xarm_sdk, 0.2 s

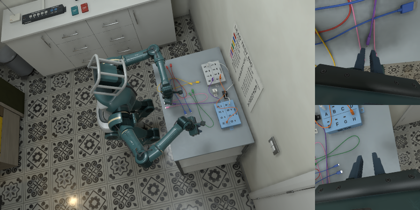R 518 -358 167, 43 1 -90, -1 -100 -1, 25. L 381 -73 42, 0 -1 -100, -34 -94 1, 14. Base. Camera 402 -819 1699, -6 41 -91, 97 -20 -16
right.set_servo_cartesian([518.1, -357.6, 167.5, -179.2, -25.2, -0.7])
right.set_gripper_position(192)
left.set_servo_cartesian([381.5, -72.5, 42.2, 179.4, -0.1, -20.0])
left.set_gripper_position(107)
base.move(0.0, 0.0, 0.0)

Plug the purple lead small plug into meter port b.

right.set_servo_cartesian([518.0, -357.5, 167.4, -179.2, -25.2, -0.7])
left.set_servo_cartesian([383.5, -69.5, 23.2, 179.4, -0.1, -20.1])
base.move(0.0, -0.1, 0.0)
